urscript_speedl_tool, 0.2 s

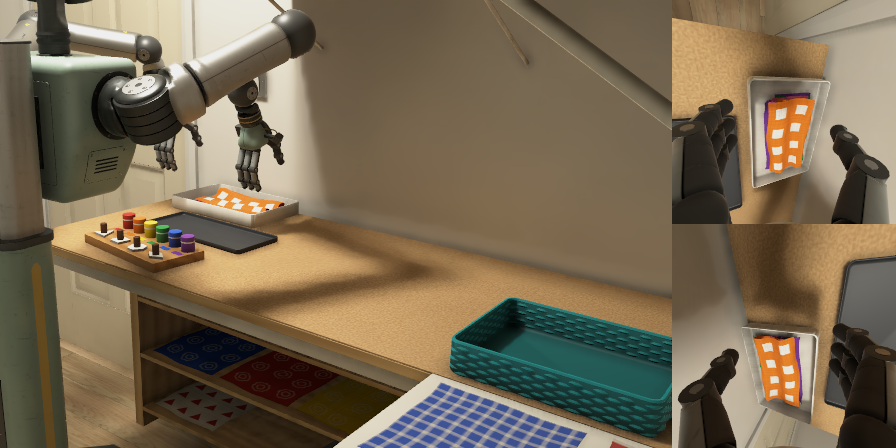R -173 435 1959, 22 93 31, -54 38 -75, 108, tips 0 -64 145, 23 62 146, 0 62 146, -23 62 147. L -423 427 2144, 22 93 31, 54 -38 75, 112, tips 0 65 145, 23 -65 147, 0 -65 147, -23 -65 147. Base. Camera 1373, 1 28 96, 100 -3 0

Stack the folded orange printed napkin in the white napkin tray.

speedl(in_tool([0.087, 0.072, -0.041, 0.00, 0.00, 0.00]), a=5) # right
rq_move(6) # right
set_thumb([0.000, -0.024, -0.002]) # right
set_index([0.000, 0.027, -0.002]) # right
set_middle([0.000, 0.015, 0.003]) # right
set_ring([0.000, 0.015, 0.003]) # right
speedl(in_tool([0.049, -0.072, -0.046, 0.00, 0.00, 0.00]), a=5) # left
rq_move(0) # left
set_thumb([0.000, 0.029, 0.000]) # left
set_index([0.000, -0.025, 0.000]) # left
set_middle([0.000, -0.025, 0.000]) # left
set_ring([0.000, -0.026, 0.000]) # left
set_base([0.000, 0.000, 0.00])
